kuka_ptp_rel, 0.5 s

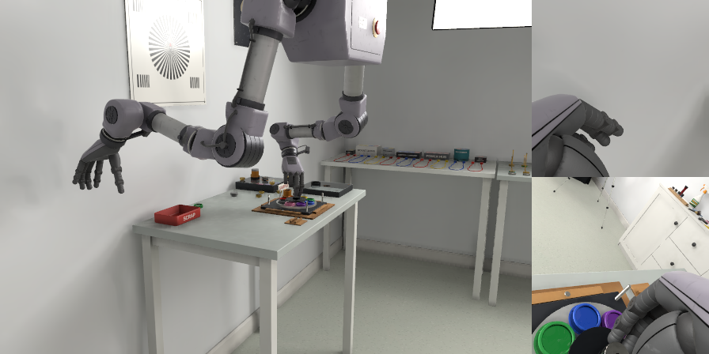R joints 4 23 81 49 -111 -132, 310 -379 65, 0 -1 -100, -67 74 -1, 21, tips 15 29 124, 22 64 125, 5 64 125, -11 40 65, -27 38 58. L joints 5 9 102 8 -70 2, 512 317 190, 0 0 -100, -100 0 0, 96, tips 15 12 123, 26 -105 124, 5 -106 125, -16 -106 122, -40 -102 103. Torso joints 653. Base. Camera -474 1054 434, 53 -83 -19, -84 -54 0

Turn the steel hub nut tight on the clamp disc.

R: PTP_REL {A1 -11.47, A2 10.22, A3 8.55, A4 20.98, A5 26.17, A6 34.72}
R: GRIP(4.3)
R: SET_thumb({thumb_x 0.2, thumb_y 2.0, thumb_z -1.2})
R: SET_index({index_x 0.0, index_y -3.7, index_z -0.4})
R: SET_middle({middle_x 0.0, middle_y -3.7, middle_z -1.1})
R: SET_ring({ring_x -0.1, ring_y 0.0, ring_z -3.9})
R: SET_little({little_x -0.1, little_y 0.0, little_z -2.2})
L: PTP_REL {A1 0.05, A2 0.02, A3 -0.03, A4 0.02, A5 -0.01, A6 0.00}
